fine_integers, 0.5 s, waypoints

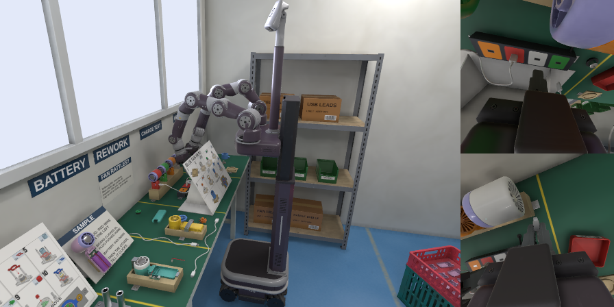R 497 -55 103, 37 0 -93, -14 -99 -5, 11. L 432 104 94, -33 -1 -94, 0 -100 1, 0. Base. Camera -113 1504 744, 19 -92 -33, -98 -21 2
49697,-5534,10347,-30510,2329,-5933,1144,43175,10369,9420,30821,-48,-5312,0,0,0,0

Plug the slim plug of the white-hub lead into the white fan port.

49708,-5523,10341,-30507,2331,-5930,32,43189,10380,9411,30817,-49,-5315,36,17,1,2
